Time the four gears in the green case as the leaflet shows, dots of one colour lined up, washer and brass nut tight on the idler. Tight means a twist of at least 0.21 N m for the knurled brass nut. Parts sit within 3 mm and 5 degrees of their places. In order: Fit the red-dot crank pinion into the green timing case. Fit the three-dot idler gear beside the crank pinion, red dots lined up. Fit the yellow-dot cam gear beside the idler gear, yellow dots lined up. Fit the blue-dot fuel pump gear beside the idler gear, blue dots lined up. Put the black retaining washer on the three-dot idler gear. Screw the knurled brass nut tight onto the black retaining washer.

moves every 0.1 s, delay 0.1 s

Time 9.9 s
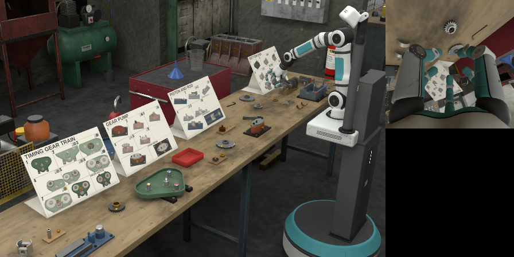C524 R635763999467583545450444566059t500462647i536488647m522530647r478530647l465489647e711664923

R490518508496499498500
R485525511492499494500
R483530513489499491500
R482531513487499490500
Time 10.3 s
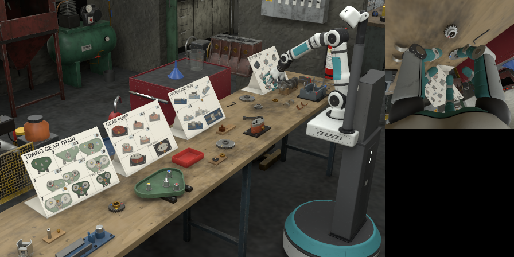C524 R631770999470587539447451569059t500462647i536488647m522530647r478530647l465489647e704666931

R482530513486499489500
R482529512486498489500
R482529512486498489500
R483530512487499490500
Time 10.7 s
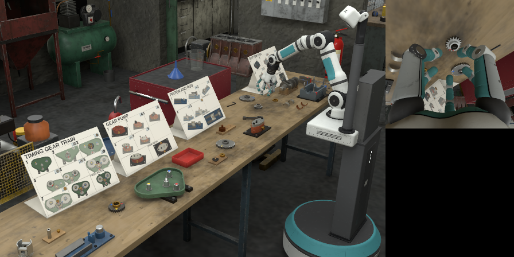C524 R624784999485597520440475576059t500462647i536488647m522530647r478530647l465489647e690675949

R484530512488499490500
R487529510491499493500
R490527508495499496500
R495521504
